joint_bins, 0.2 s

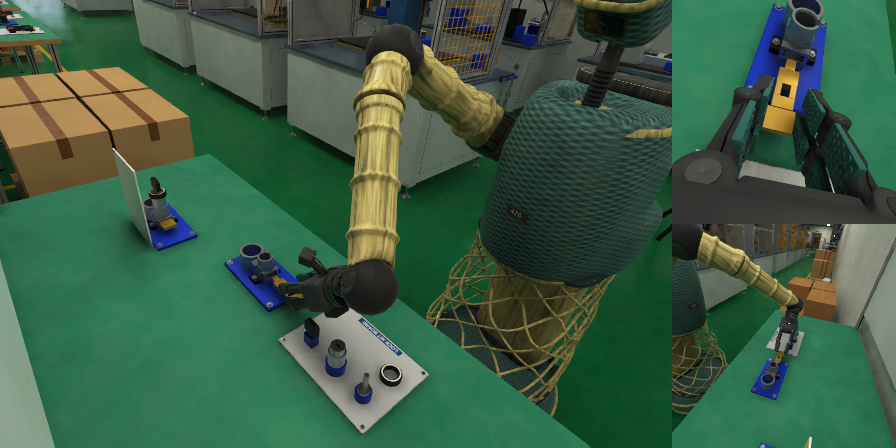R joints 121 0 42 82 -76 -96 -36, 821 -60 61, 9 -76 -64, -99 -13 1, 31. Torso joints 508. Camera 1108 431 616, -49 -66 -57, -83 56 7

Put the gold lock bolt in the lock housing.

129 130 127 129 128 130 129 1 128
